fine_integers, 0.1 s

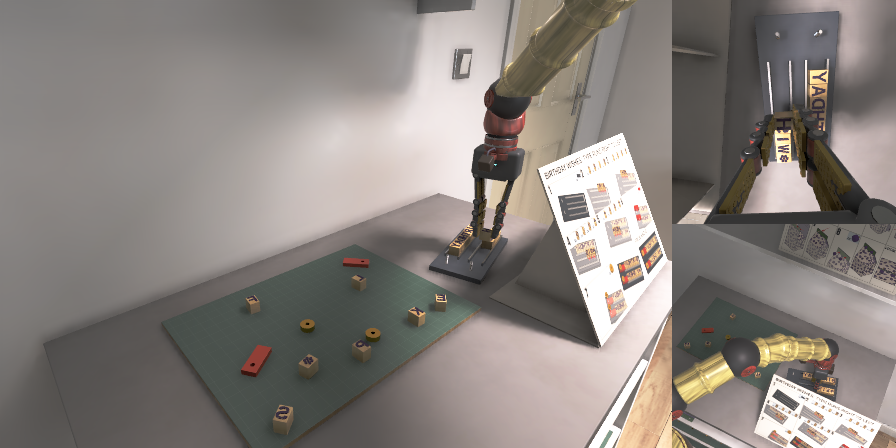R 574 -499 73, 0 -1 -100, 100 9 0, 23. Base. Camera 307 345 445, 59 -70 -40, -77 -64 -1
57360,-49907,7327,21132,23176,-38,2344,0,0,0

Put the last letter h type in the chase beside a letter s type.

57280,-49783,6627,21085,23228,-34,1974,23,7,3
